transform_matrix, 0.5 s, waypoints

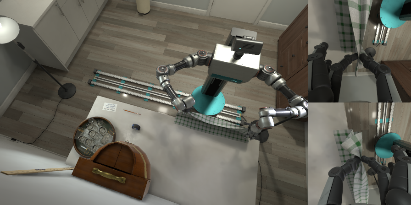R 515 -272 930, -10 0 -99, -99 0 10, 0, tips 0 -7 145, 23 78 145, 0 10 147, -23 78 145. L 516 251 932, -10 0 -99, -99 1 10, 0, tips 0 8 146, 23 -78 145, 0 -9 148, -23 -78 145. Base. Camera 1069 -324 2272, -37 -15 -92, -31 95 -3
right matrix: 0.004 -0.995 -0.102 0.515 -1.000 -0.004 -0.001 -0.272 0.000 0.102 -0.995 0.930; gripper: 0.000; thumb: 0.000 -0.007 0.145; index: 0.023 0.078 0.145; middle: 0.000 0.010 0.147; ring: -0.023 0.078 0.145
left matrix: -0.005 -0.995 -0.102 0.516 -1.000 0.005 -0.004 0.251 0.004 0.102 -0.995 0.932; gripper: 0.000; thumb: 0.000 0.008 0.146; index: 0.023 -0.078 0.145; middle: 0.000 -0.009 0.148; ring: -0.023 -0.078 0.145
base: 0.000 0.000 0.000

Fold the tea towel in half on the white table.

right matrix: 0.004 -0.998 -0.060 0.510 -1.000 -0.004 -0.001 -0.274 0.001 0.060 -0.998 0.954; thumb: 0.000 0.020 0.128; middle: 0.000 -0.031 0.119; ring: -0.023 0.077 0.145
left matrix: -0.005 -0.998 -0.064 0.511 -1.000 0.006 -0.004 0.249 0.004 0.064 -0.998 0.956; thumb: 0.000 -0.021 0.128; middle: 0.000 0.033 0.119
